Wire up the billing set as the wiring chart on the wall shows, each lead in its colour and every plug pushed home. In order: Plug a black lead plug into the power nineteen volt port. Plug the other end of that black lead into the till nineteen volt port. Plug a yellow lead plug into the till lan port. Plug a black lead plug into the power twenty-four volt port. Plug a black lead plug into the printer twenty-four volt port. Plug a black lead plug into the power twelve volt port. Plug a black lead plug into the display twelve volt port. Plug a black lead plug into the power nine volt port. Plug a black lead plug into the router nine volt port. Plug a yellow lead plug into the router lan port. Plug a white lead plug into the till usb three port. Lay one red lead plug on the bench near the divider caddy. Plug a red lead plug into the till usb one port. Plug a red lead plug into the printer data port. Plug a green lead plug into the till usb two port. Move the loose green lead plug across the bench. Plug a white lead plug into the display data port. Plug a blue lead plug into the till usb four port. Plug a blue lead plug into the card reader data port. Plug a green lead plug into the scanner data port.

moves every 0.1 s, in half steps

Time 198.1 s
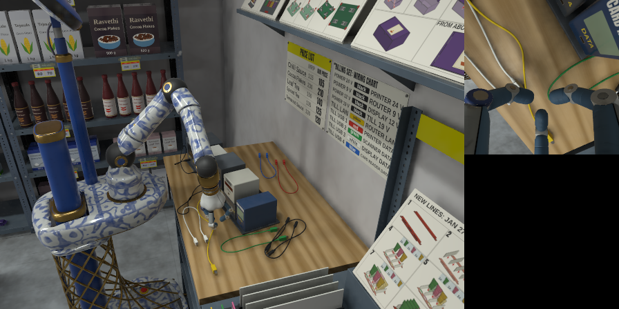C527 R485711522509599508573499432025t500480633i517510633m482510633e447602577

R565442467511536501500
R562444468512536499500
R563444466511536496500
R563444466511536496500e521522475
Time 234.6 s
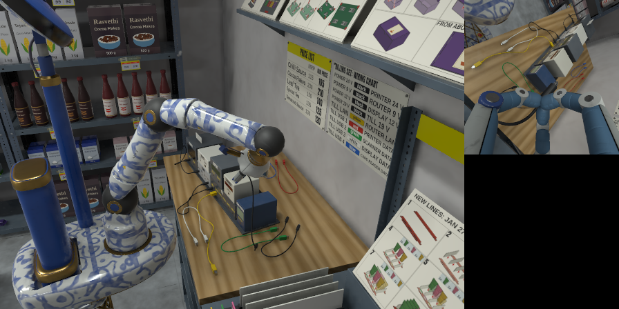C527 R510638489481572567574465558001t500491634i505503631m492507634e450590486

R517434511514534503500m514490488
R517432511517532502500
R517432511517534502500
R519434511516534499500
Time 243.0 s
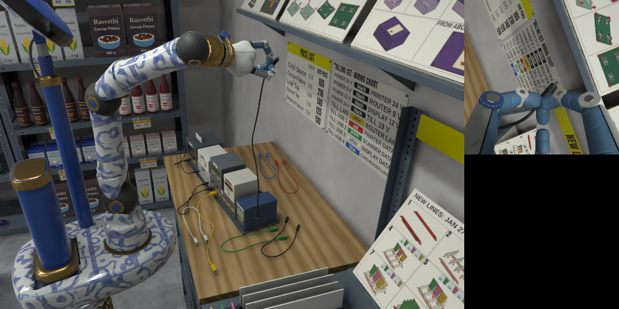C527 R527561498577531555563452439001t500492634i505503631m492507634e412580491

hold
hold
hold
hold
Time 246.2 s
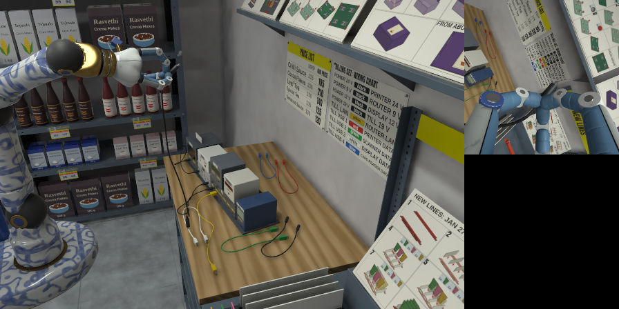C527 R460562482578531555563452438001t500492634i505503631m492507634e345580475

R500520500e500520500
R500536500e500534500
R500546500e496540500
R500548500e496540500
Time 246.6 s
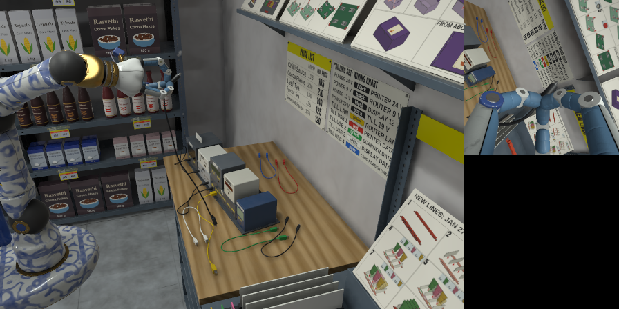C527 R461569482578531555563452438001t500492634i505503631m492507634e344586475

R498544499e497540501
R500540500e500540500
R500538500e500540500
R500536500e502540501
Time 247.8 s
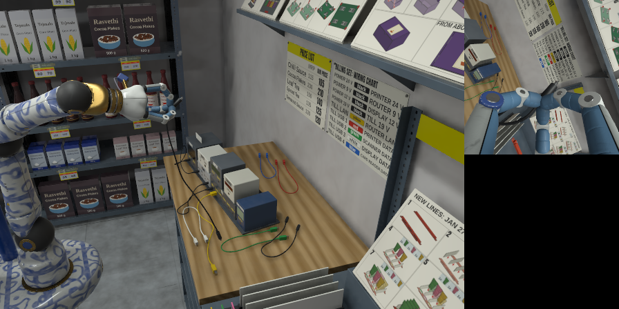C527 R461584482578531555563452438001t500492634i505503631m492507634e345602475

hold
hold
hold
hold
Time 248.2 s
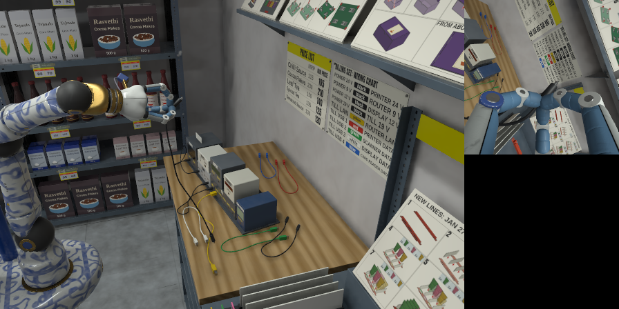C527 R461584482578531555563452438001t500492634i505503631m492507634e345602475

hold
hold
R505502509498500504500
R507506517494500508500
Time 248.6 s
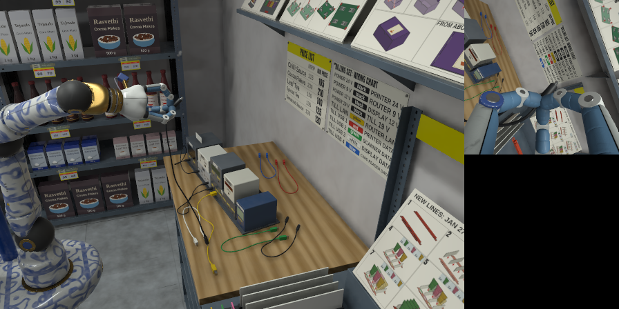C527 R461584483577532555563453439001t500492634i505503631m492507634e345602475

R512508526491502514500
R515510534489502514500
R521514548486502520500
R527518560485502522500
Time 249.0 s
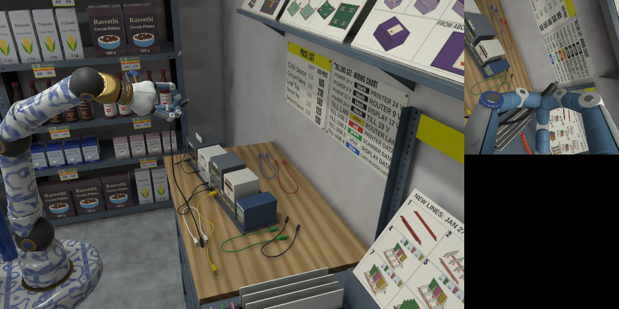C527 R464587491573545551568455442001t500492634i505503631m492507634e352602476

R531524577486502520500
R530526590487504518500
R522528597490504515500
R508530597493504510500
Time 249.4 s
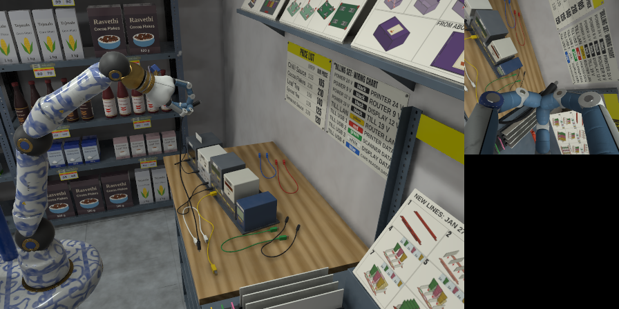C527 R470593509567560544573460444001t500492634i505503631m492507634e363604481

R488532599493502510500
R471532597495502511500t500509493i492495494m511492490
R463530593495504511500t500510492i491494493m512491489
R460530592493504510500t500509493i492495494m511492490
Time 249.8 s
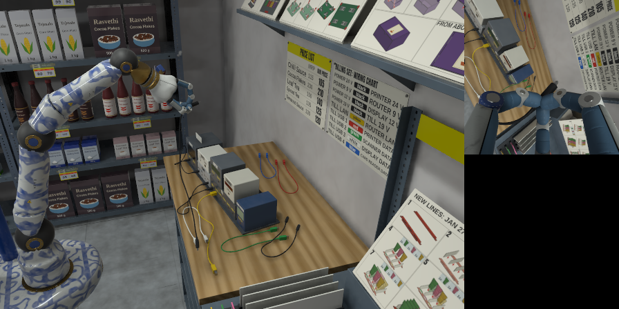C527 R467600528563566540574463445001t500492634i505503631m492507634e362604486

R461532594493504510500m511492491
R459532593495502511500
R450532585494502513500
R438532577494502513500
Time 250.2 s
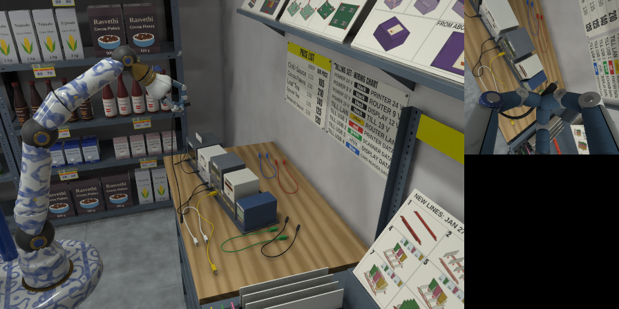C527 R457607549559573535576466444001t500492634i505504631m492507634e361605492

R427534567494504513500
R419534561495504511500
R430532566493502510500m511492490
R445532578496502509500t500510492i491494493m512491489
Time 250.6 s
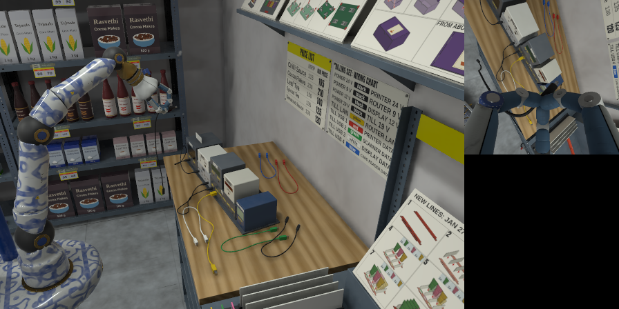C527 R439615566553579530577469444001t500492634i505504631m492507634e358605495

R455538587499504502500t500509493i492495494m511492490
R456536590504504491500m511492491
R458536591507502490500
R459536589505502494500t500510493m512491490
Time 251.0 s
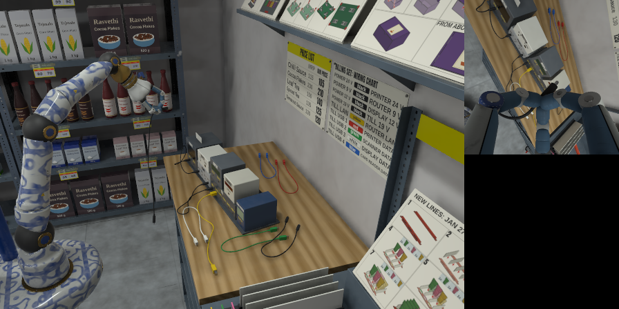C527 R430624586556577529574468441001t500492634i505504631m492507634e357607502

R452538586500504500500t500509494m511492491
R441540576497504507500
R435552551495504511500
R438566528496502509500
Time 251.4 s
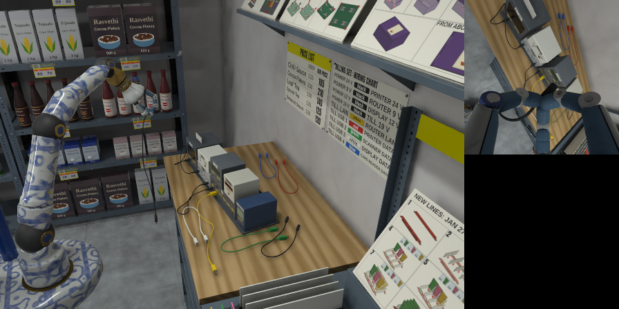C527 R417634602554580526574470440001t500492634i505504631m492507634e356611513

R459582511499500502500
R485598504504500497500t500510492i491494493m512491489
R498606499504500495500t500511492i490494492m513490488
R501606498503500493500t500512491i489493491m514490487
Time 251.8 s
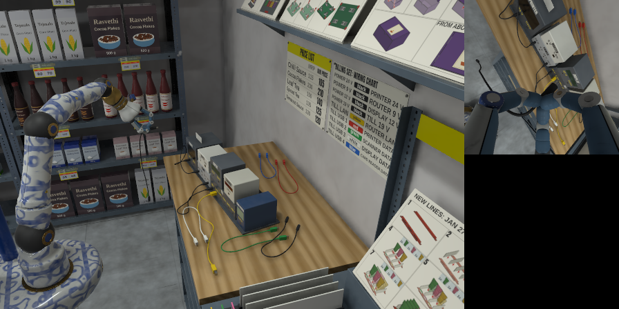C527 R412654603555579526573469439000t500492634i505504631m492507634e353608509

R501606498503500493500
R500606500503500493500
R503604499503500493500
R505604503503500493500
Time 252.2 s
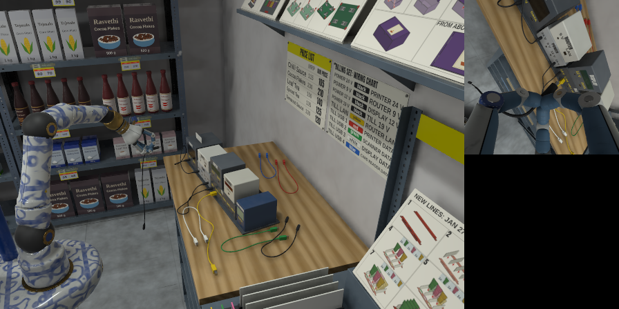C527 R412675603559575528571467438000t500492634i505504631m492507634e351609511

R525596512
R547586523503498499500
R566574530
R575568534501500498500
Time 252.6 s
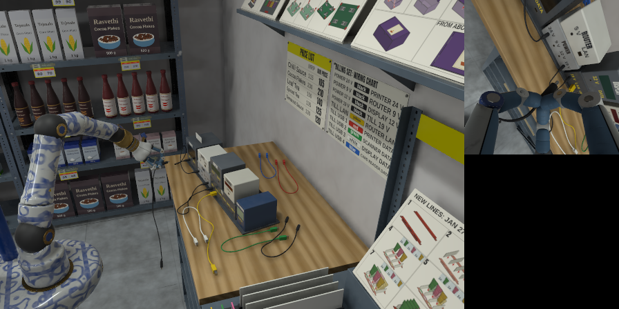C527 R421698608561574529571466438000t500492634i505504631m492507634e355615521

R578564536
R576564537
R576562535
R575560534
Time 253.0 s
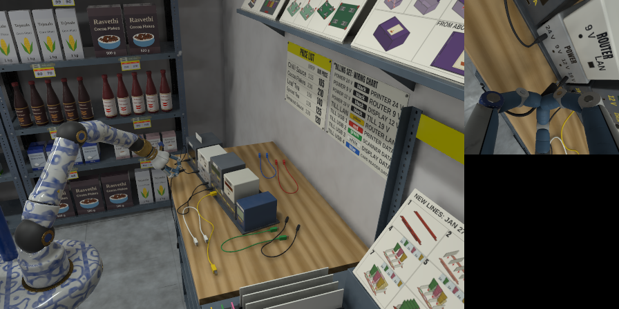C527 R435711614561574529570466438000t500492634i505504631m492507634e365627534

R562556528
R549550524
R538538518
R528530511
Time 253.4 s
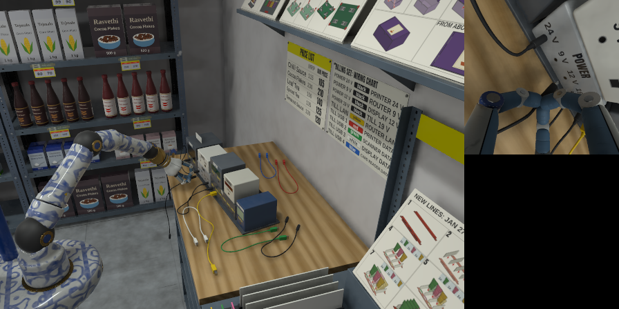C527 R448724621561574529570466438000t500492634i505504631m492507634e373639541

R515516505t500510492i491494493m513491489
Rt500509494i493495495m511492491
hold
Rt500509493
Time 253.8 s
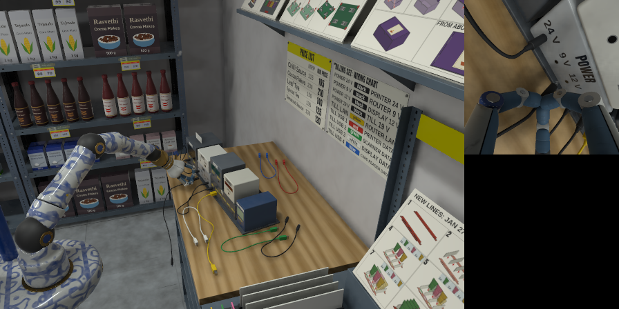C527 R450726621561573529570466438000t500492634i505504632m492507635e374641542

Ri492495494
hold
R499498502
R497498501
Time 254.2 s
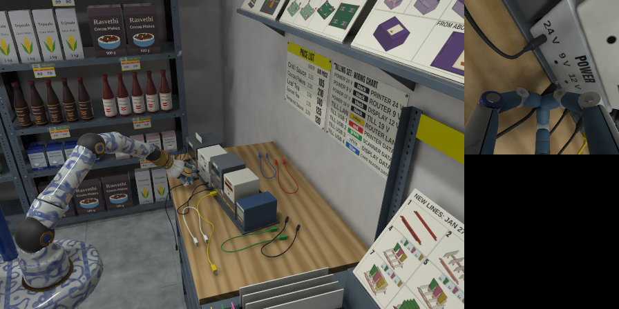C527 R450726621562573529570466438000t500492634i505504632m492507635e374641542

hold
hold
hold
hold
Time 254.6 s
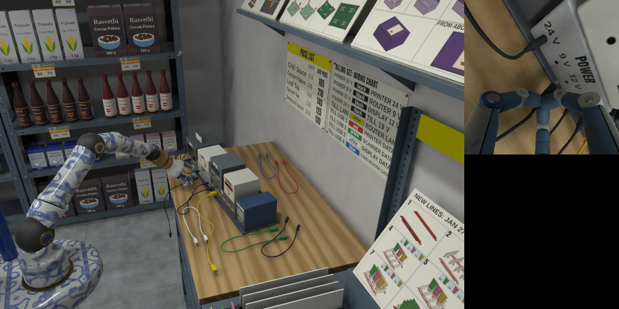C527 R450726622562573529570466438000t500492634i505504632m492507635e374641542

R509500495499502502500t500510492i491494493m512491489
R520500492499504506500t500512491i489493491m514490487
R522500491499504506500
R520500492499504506500
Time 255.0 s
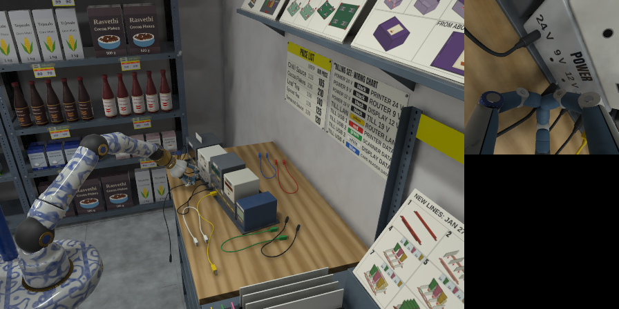C527 R453726620560575528570468436000t500492634i505504631m492507634e377642541

R517498497
R513500502
R510500503
R507500503
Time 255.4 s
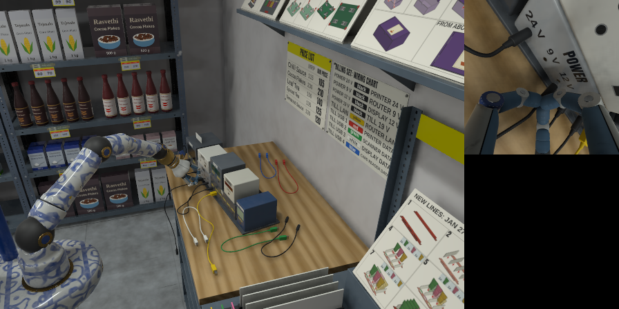C527 R456726620559576527570469436000t500492634i505504631m492507634e380644541

R507500503
R509498504
Rt500513490i488492489m516489485
Rt500514488i486491487m518488483
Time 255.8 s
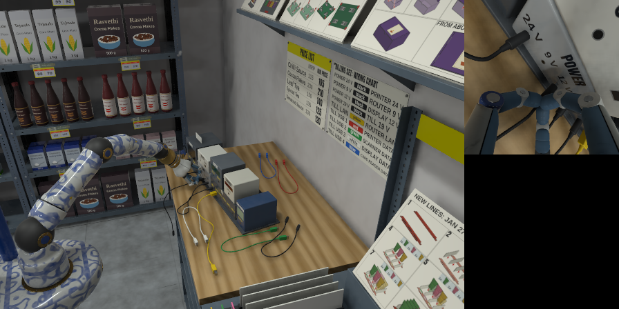C527 R457726621559576527570469436000t500492634i505504631m492507634e381645541

Rt500516487i485490485m519487481
Ri485490486
hold
hold
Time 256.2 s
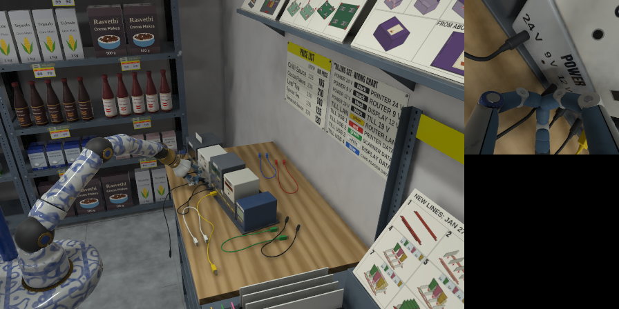C527 R457726621559576527570469436000t500492634i505504631m492507634e381645541

R508500502
R512500503
R515500505
R516500503
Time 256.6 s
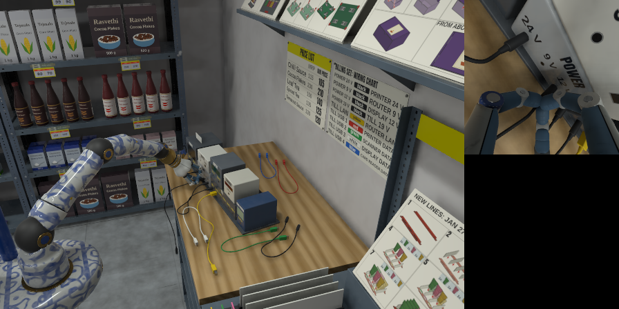C527 R457726621559576527570469436000t500492634i504503631m491506634e381646541

hold
hold
hold
hold
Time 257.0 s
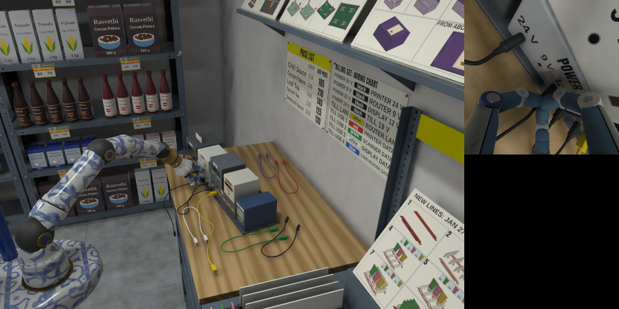C527 R459726622559576527570469436000t500492634i504503631m491506634e382646541

hold
R504500500
R501500498t500512489i489493489m516489484
R499500497t500503495i499498496m506495492
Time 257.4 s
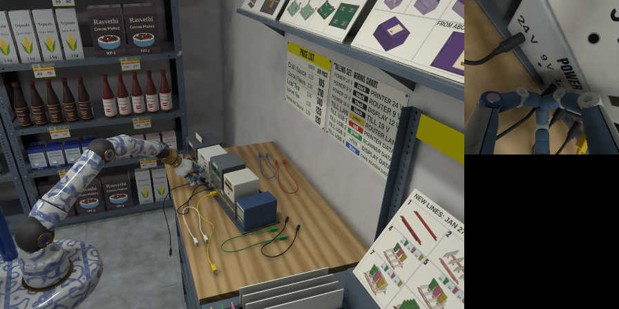C527 R459726621559576527570469436000t500492634i504503631m492506634e382646541

Rt500493498i508504500m496501497
R498498499t500491500i511506502m493503499
R496498498t500491501m492503500
R496494498t500496500
